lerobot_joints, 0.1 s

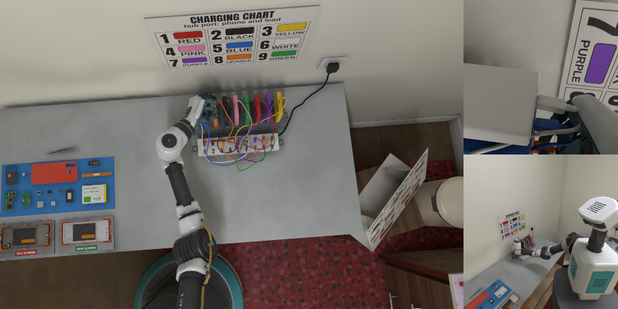R joints 31 28 47 -50 -58 29, 491 -658 991, -36 -78 -52, 82 -53 21, 0, tips 14 38 103, 18 58 107, 6 45 62, -10 43 56, -22 42 51. Torso joints 430. Base. Camera 193 -476 2091, 13 -10 -99, -65 -76 -1
{"j1.pos": 31.0, "j2.pos": 28.4, "j3.pos": 47.2, "j4.pos": -50.5, "j5.pos": -57.6, "j6.pos": 28.9, "grip.pos": 0, "thumb_x.pos": 14.0, "thumb_y.pos": 38.1, "thumb_z.pos": 103.1, "index_x.pos": 18.4, "index_y.pos": 57.5, "index_z.pos": 107.5, "middle_x.pos": 6.4, "middle_y.pos": 44.8, "middle_z.pos": 62.5, "ring_x.pos": -10.3, "ring_y.pos": 43.0, "ring_z.pos": 55.6, "little_x.pos": -22.0, "little_y.pos": 41.7, "little_z.pos": 50.9, "t1.pos": 430.3, "forward.pos": 0.0, "left.pos": 0.0, "turn_left.pos": 0.0}

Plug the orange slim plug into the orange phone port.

{"j1.pos": 30.9, "j2.pos": 28.2, "j3.pos": 46.5, "j4.pos": -50.8, "j5.pos": -57.4, "j6.pos": 28.9, "grip.pos": 0, "thumb_x.pos": 20.4, "thumb_y.pos": 57.5, "thumb_z.pos": 92.1, "index_x.pos": 23.5, "index_y.pos": 36.0, "index_z.pos": 92.9, "middle_x.pos": 6.5, "middle_y.pos": 44.5, "middle_z.pos": 63.2, "ring_x.pos": -10.7, "ring_y.pos": 42.5, "ring_z.pos": 55.9, "little_x.pos": -21.4, "little_y.pos": 40.9, "little_z.pos": 51.6, "t1.pos": 430.0, "forward.pos": -0.1, "left.pos": -0.1, "turn_left.pos": 0.0}
